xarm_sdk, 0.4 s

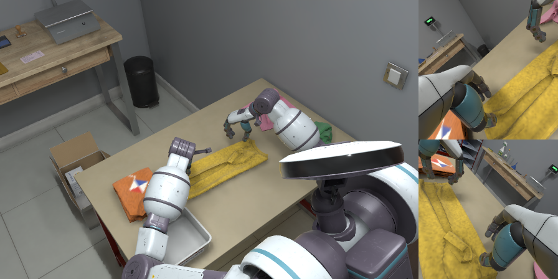R 778 -304 92, 1 0 -100, 90 43 1, 42, tips 22 27 153, 30 89 155, 6 89 155. L 799 -24 83, 0 -1 -100, -93 36 0, 42, tips 21 -27 153, 30 -89 154, 6 -90 154. Base. Camera -140 536 1307, 57 -42 -70, -63 -77 -5
right.set_servo_cartesian([778.4, -304.1, 92.2, 179.7, 0.3, 115.3])
right.set_gripper_position(297)
right.move_thumb(21.8, 27.0, 153.4)
right.move_index(29.6, 88.9, 154.6)
right.move_middle(5.7, 89.1, 154.7)
left.set_servo_cartesian([798.8, -23.6, 83.1, -179.9, -0.4, -111.2])
left.set_gripper_position(299)
left.move_thumb(21.4, -27.0, 153.0)
left.move_index(30.0, -89.1, 154.4)
left.move_middle(5.8, -89.5, 154.3)
base.move(0.0, 0.0, 0.0)

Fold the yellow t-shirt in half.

right.set_servo_cartesian([777.8, -308.0, 97.2, 179.7, 0.3, 116.3])
right.set_gripper_position(300)
right.move_thumb(21.8, 26.8, 153.4)
right.move_index(29.6, 89.1, 154.7)
right.move_middle(5.4, 89.7, 154.7)
left.set_servo_cartesian([798.8, -26.1, 88.1, -180.0, -0.4, -112.0])
left.set_gripper_position(301)
left.move_thumb(21.7, -27.6, 153.4)
left.move_index(29.9, -88.8, 154.2)
left.move_middle(5.8, -89.4, 154.0)
base.move(0.0, 0.1, 0.0)
